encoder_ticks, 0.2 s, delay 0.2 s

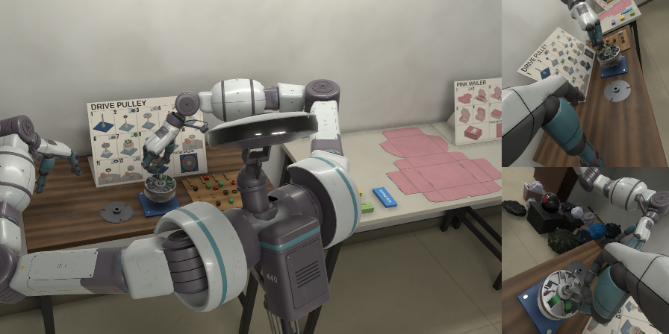R joints 124 48 -104 103 119 -49 -54, 695 -86 143, 10 3 -99, -9 100 2, 0, tips 24 43 133, 27 72 136, 9 56 78. L joints 86 43 -44 87 90 -84 -43, 783 217 151, 0 0 -100, -23 97 0, 119, tips 22 14 152, 30 -129 154, 5 -130 155. Torso joints 427. Camera -622 759 1326, 58 -57 -59, -62 -77 13
3464,2589,867,3218,3399,1485,1428,0,24,43,133,27,72,136,9,56,78,3027,2534,1552,3043,3073,1095,1562,119,22,14,152,30,-129,154,5,-130,155,427

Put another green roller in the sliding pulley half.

3468,2586,854,3217,3403,1501,1412,0,25,49,131,28,66,133,9,56,78,3041,2536,1557,3047,3076,1087,1568,119,22,14,152,30,-129,154,5,-130,155,418
